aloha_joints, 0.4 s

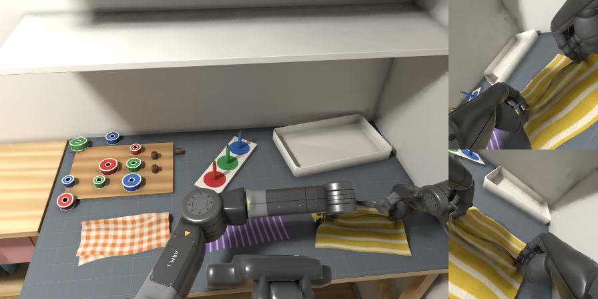R joints 112 49 -80 83 -101 68 -161, 682 -270 44, 0 0 -100, 96 28 0, 0, tips 16 39 123, 21 52 125, 4 50 125, -12 47 122, -27 49 109. L joints 114 -1 -82 74 57 -91 76, 627 -98 40, 0 0 -100, -100 -7 0, 0, tips 17 -44 121, 21 -59 124, 4 -56 124, -12 -56 122, -28 -74 109. Torso joints 98. Base. Camera -63 11 855, 72 20 -67, 28 -96 1
[1.987, -0.022, -1.431, 1.284, 0.993, -1.585, 1.334, 0.00, 0.017, -0.044, 0.121, 0.021, -0.059, 0.124, 0.004, -0.056, 0.124, -0.012, -0.056, 0.122, -0.028, -0.074, 0.109, 1.952, 0.860, -1.389, 1.447, -1.763, 1.186, -2.815, 0.00, 0.016, 0.039, 0.123, 0.021, 0.052, 0.125, 0.004, 0.050, 0.125, -0.012, 0.047, 0.122, -0.027, 0.049, 0.109, 0.098, 0.000, 0.000, 0.000]

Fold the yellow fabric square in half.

[2.018, -0.015, -1.400, 1.330, 1.010, -1.635, 1.353, 0.00, 0.017, -0.048, 0.120, 0.021, -0.054, 0.124, 0.004, -0.055, 0.124, -0.012, -0.055, 0.122, -0.028, -0.072, 0.109, 1.990, 0.873, -1.373, 1.474, -1.744, 1.238, -2.805, 0.00, 0.016, 0.050, 0.119, 0.020, 0.045, 0.122, 0.004, 0.047, 0.123, -0.012, 0.048, 0.122, -0.027, 0.049, 0.109, 0.098, 0.000, 0.000, 0.000]
